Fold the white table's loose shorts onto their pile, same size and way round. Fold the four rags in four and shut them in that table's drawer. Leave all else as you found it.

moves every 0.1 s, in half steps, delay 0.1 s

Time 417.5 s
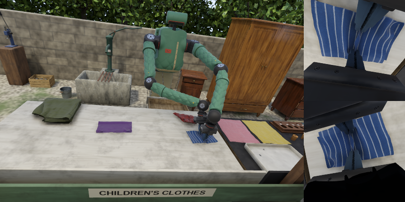C529 R620688481505590457401500488003e513634577 L623689464499600501599501512004e659583576

R496484506 L498484504
R498470506502500500500 L498468504502500498500
R498458508504500500500 L498454504e474496492
R498454508 L498450506500500500500e478492492
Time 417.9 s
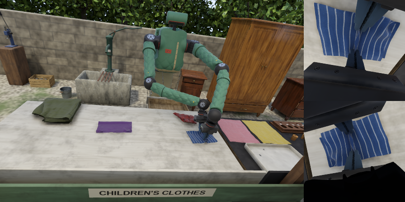C529 R620684482505591458401500488003e512633577 L622685464499600503599500512004e660581576

R498456506 L500448506500500500500
R498464506 L500458504
R498476504 L500472502
L498482500
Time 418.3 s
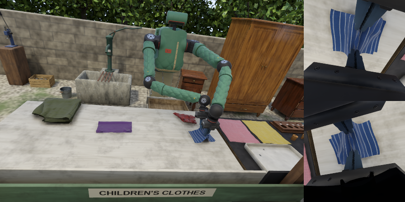C529 R620676482505591458401500488003e511630575 L623677465499600503599501512004e663574576

R498494502 L498490500500500500500
hold
hold
R498480506502500502500 L496476504
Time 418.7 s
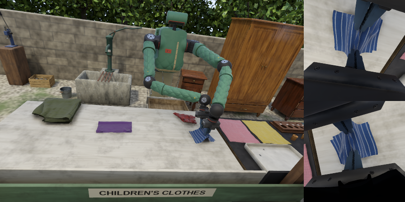C529 R620676482505591459401500488003e511630575 L623676465499600503599501512004e664574576

R496460506 L496456504500498500500
R494442508502498500500e506476486 L496440506502498500500e478490492
R492438512504496500500e500474484 L494434512502496500500e484484494
R488434518504488502500 L494430518502490502500e498482498
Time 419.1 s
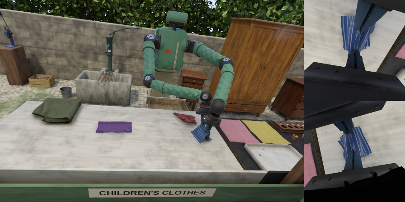C529 R619665483505592460401499487003e509626572 L622666466498600504599501514004e667566576

R484438526502480504500e502486490 L496434526502482504500e508482502
R480442536502476504500e474486492 L496440538502476504500
R476448546502472504500e460484490 L496442548502470504500
R472462550502472504500e460492494 L492458554502470504500
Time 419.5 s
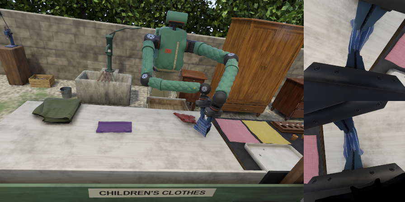C529 R616653490508592462405496470003e500623571 L621654474495600505595503530004e677557581

R474474552502470504500 L492468556500470506500
R474486552502470506500 L494482558500470506500
R474490552502472506500 L494486560500468504500e532492518
R474492554502472506500 L492490564500468504500e530490518
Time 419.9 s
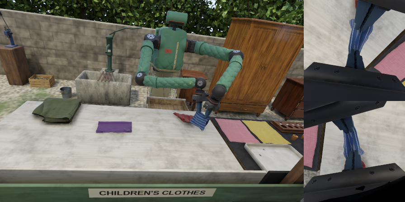C529 R610649501513593465414493450003e489623571 L620650486490599504586507550004e688551587

R474492556502470504500 L490488566500470504500e530494518
R474492556500470504500 L490490568500470504500e530492520
R474492558500470506500 L490490570500470504500e532494522
R476494558502470506500 L490492570500470506500e530494522
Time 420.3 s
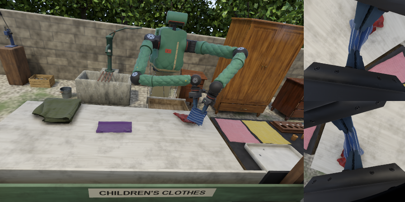C529 R605648513517593468428490432003e479623573 L618649500486599501573510568004e698546594

R476494556502472506500 L490492570500470506500
R476496558500472504500 L490494570500470504500
R476496556500472504500 L488494570500470504500
R476498556500472506500 L488496570500470504500e522490520
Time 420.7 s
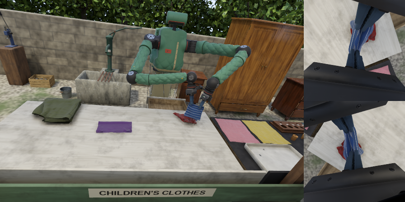C529 R601648525521594471444487418003e471623574 L615648515483598497556512582004e706543600

R476498556500472506500 L490494568498472504500
R478498556500474504500 L490496570498474504500
R478502554500476504500 L488498570498474504500
R478504556500476506500e474494506 L488500570498474504500e514494514
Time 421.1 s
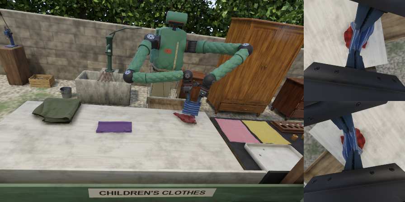C529 R597648537523594475462485409003e463623576 L613648530480598492538515591004e713539607

R478504552500476506500 L486502568498476504500e508490510
R478504552500476504500 L486502570500476502500e518510514
R478506552500478504500 L486504568500476502500e528538518
R480508554498478506500 L486506568498476504500e526538518
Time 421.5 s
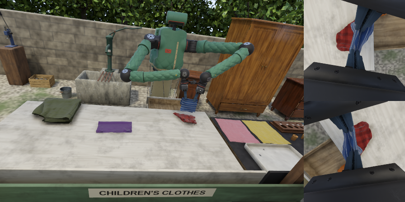C529 R592649548525594478479483404003e457622578 L610650544480597488521517596004e717540611

R482510552498478506500 L486508566498476504500e520526514
R482510550498478504500 L486508564498476504500e508520506
R480512550498476504500 L486510564498476502500
R480516550498480504500 L486514564496480502500
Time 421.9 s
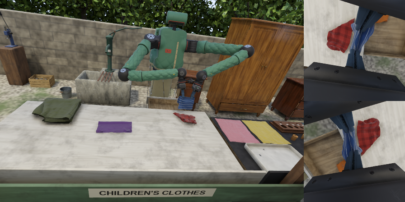C529 R589652559525595480497480402003e452622580 L607652558479596482504519598004e721544615

R482524550498486504500 L486522564496484502500
R484536550496488504500 L488534560496486502500
R488544544496488504500 L490542552496488502500
R490550528496492504500 L494548534496490500500e496542490
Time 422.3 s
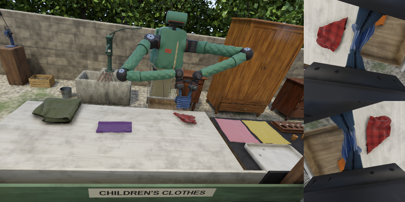C529 R587659569526595480507478403003e448625584 L604659570479595477493522597004e723552616

R494554512494496502500 L496554518494492500500e492538486
R494560502494498500500 L498560508494496500500e490544486
R496562500494500500500 L500560502494498498500
R496554500 L500550502494500498500
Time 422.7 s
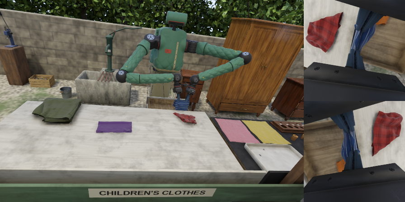C529 R586670570526594478510475404003e447629587 L604671572480594473490525596004e722558614

R496540500496500500500 L500538504
R496520500 L500520504
R498506500 L500504502498498500500
hold
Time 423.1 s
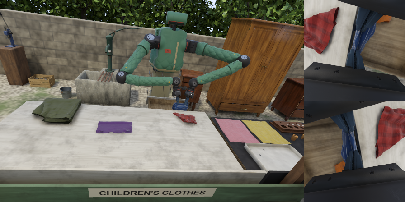C529 R586678571526593476510472404003e446633590 L604678572480594471490527596004e722566613

hold
hold
hold
hold
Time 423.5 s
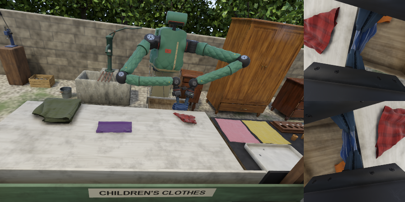C529 R586678571526593476510472404003e446633590 L603678572480594471490528596004e722566613

hold
hold
hold
hold
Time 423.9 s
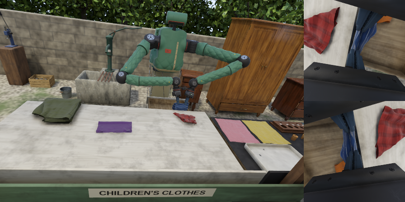C529 R586678571526593476510472404003e446633590 L604678572480594471490528596004e722566613

hold
hold
hold
R496498514506502502500 L500496516506500500500
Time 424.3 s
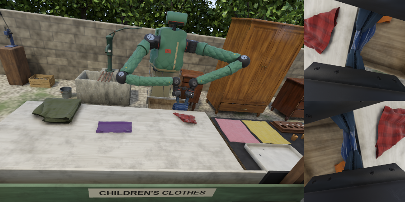C529 R586678571526593476510472404003e446633590 L604678572480594471490528596004e722566613

R494496530512502502500 L498494532514500500500
R494496542518500502500 L496494546518500500500
R492496550524500504500 L496494554522500502500e500500502
R492498556526500504500 L496494558526498502500e510518512
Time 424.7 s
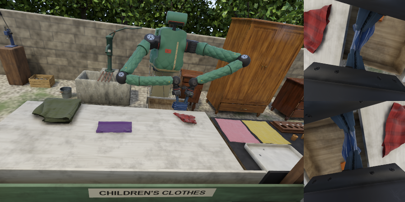C529 R585677579525596488510485402003e446634590 L603678580479596483490515598004e722565614

R494498558526500504500 L496494558526498502500
R492498556526502504500 L496496560526500502500
R492498556524502504500 L496498560526500502500
R492500556522500504500 L496498560524500502500
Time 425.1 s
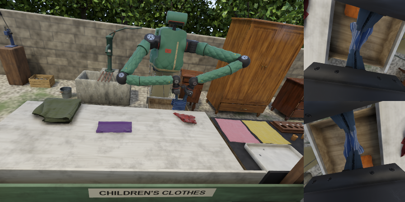C529 R584677591523597506510504401003e447637592 L602678592477597501490496599004e724567616

R494502558520500504500 L496498560520500500500
R494504558518500504500e504510506 L498500560518500500500e498504498
R494506558518500502500 L498504560518500500500e496504496
R494508556518502502500 L498506560518500502500
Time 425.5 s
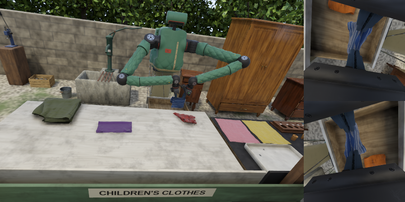C529 R584678602521596518511516402003e447639594 L601678603476596513490484598004e724568616

R494510554518502504500 L496506556518500502500
R494512552516500504500 L496510552518500500500
R492518550516500504500 L496516552516500500500
R492530548514500502500 L496528550514500500500
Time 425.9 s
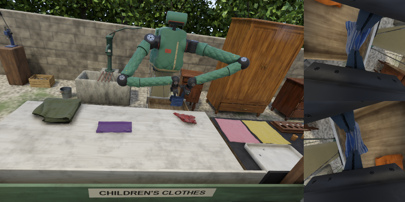C529 R583681615520593531510529405003e447644598 L600682616474593526490470595004e724572617

R494540538512500502500 L496538542512500500500e500544504
R494548522510500502500 L498544524510500500500e500558510
R496548502508500502500 L500548504508500500500e498550506
R498552488508500502500 L502550488508500500500e486536492
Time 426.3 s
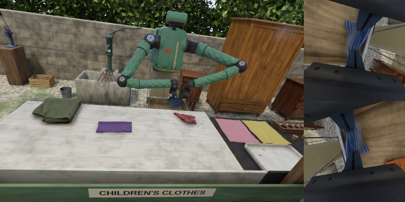C529 R582691620519591538510536407003e446648602 L600691621474591533491463593004e724582618

R500552478508500502500 L504548478508500500500
R500548470508502502500 L504546472508500500500
R500544466508502502500 L504542468508500500500
R500544464508500502500 L504540464508500500500
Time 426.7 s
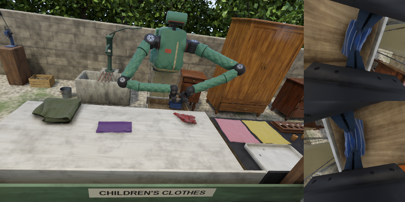C529 R583701614519588543509542410003e448651604 L601702615473588539491457590004e720588616

R500542464506500502500 L504538466506500500500
R500542462506500502500 L504540464506500500500
R502538464506500502500 L504538466506500500500e476522482
R500532470504500502500 L504528472
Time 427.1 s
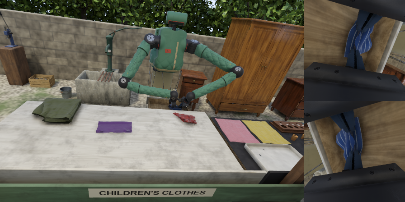C529 R584710606518586548509547412003e451652604 L601711607473586544491453588003e716593613

R498522478 L504518478502500500500
R498512488 L502510490
R498504496
L502496500500500498500
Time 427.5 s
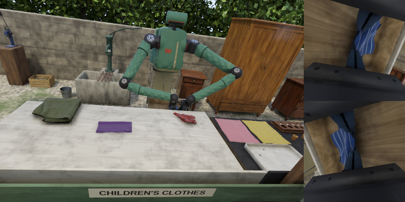C529 R584713603518585549509548413003e452652603 L602714604472585544492452587004e715595612

hold
hold
R500502494 L504500496498500498500
R502504488496500500500 L506502490496500498500
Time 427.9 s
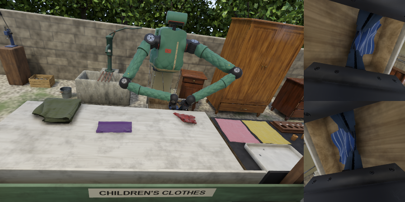C529 R584713603518585549509548413003e452652603 L602714604472585544491452587004e715595612

R502504484 L506502486496500498500
R502504486496500502500 L506500486496500498500
hold
R498502496 L502498498
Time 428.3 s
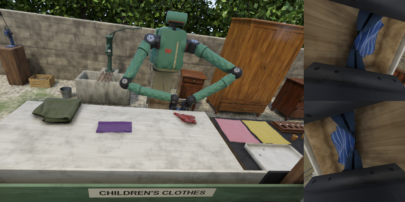C529 R585714600518586547510546412003e453652602 L603715601473587542491455589004e715594612

R496502498498502500500
hold
hold
R498498498500500502508 L500494500500500500510
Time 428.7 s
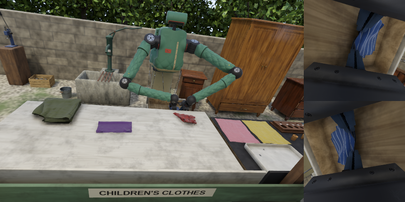C529 R585714600519587546509545411003e453652603 L603715601473587542491455589004e715594612

R498496498500500502519 L500492500500500500519
L502492502
R496496500 L500492502
hold
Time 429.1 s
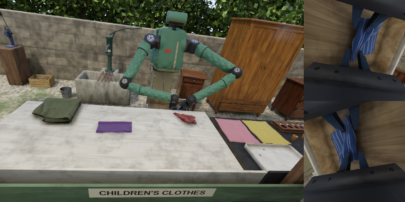C529 R585714600518587547509546412022e453652602 L603714601473587542491454589023e715594612

hold
hold
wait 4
L496498502
hold
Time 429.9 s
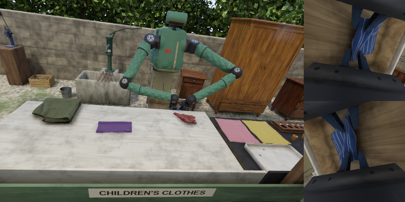C529 R585714600518587546509546411022e453652602 L603714601473587542491454589023e715594612

hold
hold
R496478490498500500503 L504478490500500500503
R490456480498500500505 L510456482498500500505e508470498
R490434480494498498500 L514434484492498498500
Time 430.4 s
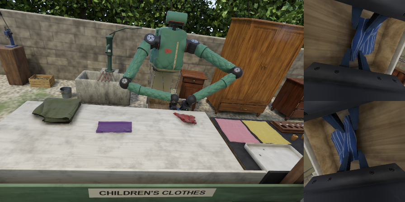C529 R585711598518587546509545411022e452650601 L603711599473587542491455589027e717591612

R492420488486498498506 L512418492486498496500
R494410496482498498500 L510408500482498496500
R494406498480496496500e488460472 L508408502480496496503e530444522
R496414496480498498500e492462472 L508416500482496496500e526448522
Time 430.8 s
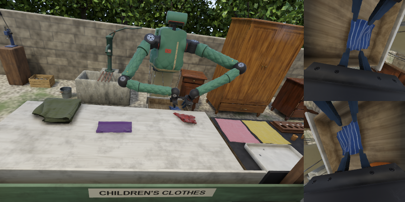C529 R583693595519591537511535407028e448642596 L606693598474591531489465593030e724578618

R498426492482502500500e498468476 L510426498484494496500e524456524
R502438484488514502503e504478480 L516436492488484494500e524464526
R506444476490526506500 L522444484492476494500e524470528
R510448466492532508500 L530448474494472494500e520472528
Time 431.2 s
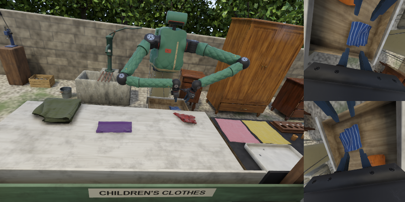C529 R583679593520595525507524403031e447637592 L609680597475595520481475595031e729571623

R516450456492532508500 L536450464494472492503
R518454448492530508500 L538454460494472492500
R520456442492532508500 L540456454494472492500
R520464440492532508500 L542462450494472492500
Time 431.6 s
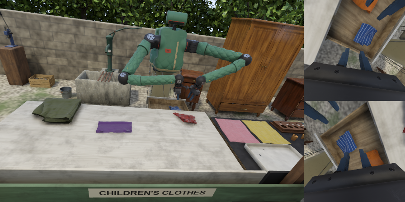C529 R587668582519597513480517404031e454633586 L618668588478597509458482589034e736563632

R522470442490532506503 L542470452494472492500
R520480446490532506500 L540480456494472494500
R520486450492532508500 L538486458494470494500e506490510
R520492454496532508500 L534492462496470496500
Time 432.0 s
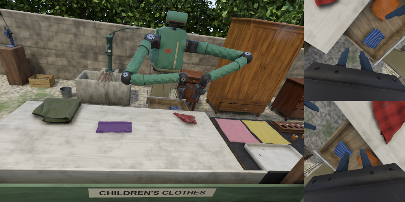C529 R592663569515599503456510411034e462630581 L628663577481598500439488578034e738560637

R520494458500532506500 L532496464500470500500
R520498460500534504500 L532498466502470502500
R522498458500534504500 L532496466504470502500
R522502460502534504500 L532498468504470502500
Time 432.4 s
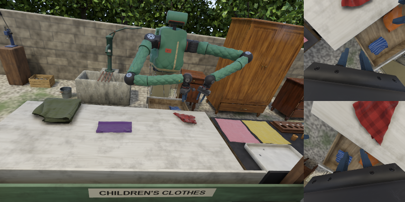C529 R597662561511599500437507422034e468630580 L634662570482598497425488565034e740560639

R522502462502534504500 L532498468502470502500
R522504464500532504500 L530498468502470502500e500502498
R522504464500532504500 L530500470502472502500e498502494
R522508464500534504500 L530500468502470502500e498506496
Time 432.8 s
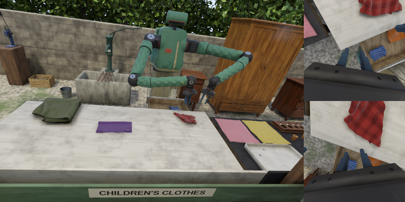C529 R602663552508600499420506441034e476631578 L642663563481598495412485545034e741561641

R524512464500534504500 L530502470504470502500e498506494
R524516466502532504500 L528502470504470502500e496506492
R524518466502532504500 L528504470502470502500e496506492
R524522466500534506500 L528506470502470502500
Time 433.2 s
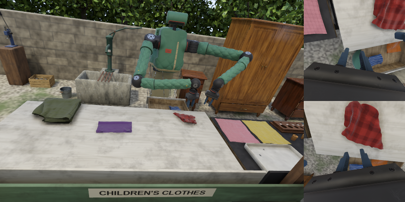C529 R608667542504600499406503466034e488634577 L649664554480598493404482521034e742561642

R526524470500532504500e552502498 L528506472502472502500
R520522476500526502500 L520504480502478502500
R514516484500518502500 L514502486502482500500
R506508492500510502500 L506500494
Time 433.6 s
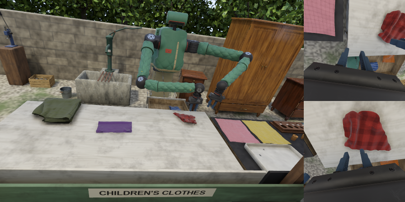C529 R613672536500600500401500486034e494634577 L655666549480598492402480504034e742562642

hold
hold
hold
hold
R498496502
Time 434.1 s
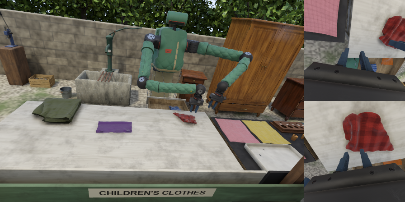C529 R614674535499600500401499490034e496635578 L656666548481598491402480500034e741562642

hold
R498496504
hold
R498496502
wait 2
R502500502500508500500
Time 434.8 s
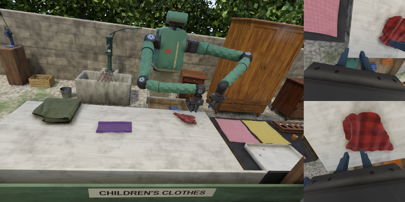C529 R614673535499600500401499490034e496635578 L656666548481598491402480500034e741562642

R506504500500518500500
R508508500500524500500
R510512500500528500500
R510516500500532500500
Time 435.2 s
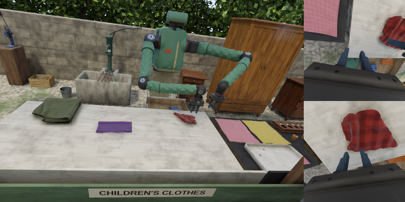C529 R616676535499600500400499507034e499638579 L656666548481598491402480500034e741562642

R508516500498532500500
R506518500498532498500
R502520500500530498497
R500524502500524500500
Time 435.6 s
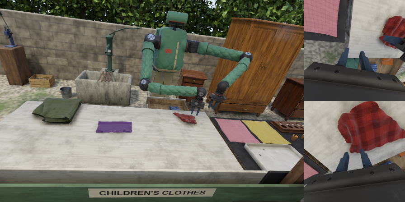C529 R618680535500600500404500528034e501641582 L656666548481598491402480500034e741562642

R500524502500516500500e516508506
R500526502500508500500
R498528502
R498526502
